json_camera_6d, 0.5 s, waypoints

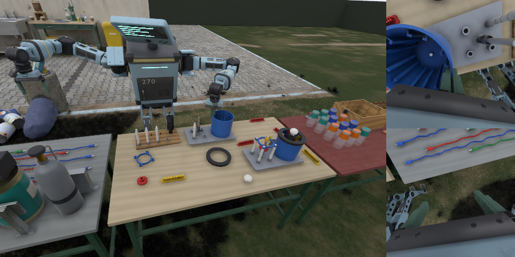R -936 -221 1076, -5 80 59, -97 10 -21, 110. L 139 -91 1284, -4 81 59, -96 -19 19, 3. Base. Camera 833, 4 -80 -59
{"right": {"position": [-0.936, -0.221, 1.076], "rotation": [0.231, 0.586, -0.777, -0.972, 0.102, -0.213], "gripper": 0.110}, "left": {"position": [0.139, -0.091, 1.284], "rotation": [-0.266, 0.560, -0.784, -0.963, -0.190, 0.191], "gripper": 0.003}, "base": [0.000, 0.000, 0.000]}

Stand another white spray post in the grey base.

{"right": {"position": [-0.936, -0.221, 1.076], "rotation": [0.231, 0.586, -0.777, -0.972, 0.102, -0.213], "gripper": 0.110}, "left": {"position": [0.139, -0.101, 1.277], "rotation": [-0.265, 0.560, -0.785, -0.963, -0.189, 0.191], "gripper": 0.016}, "base": [0.000, 0.000, 0.000]}
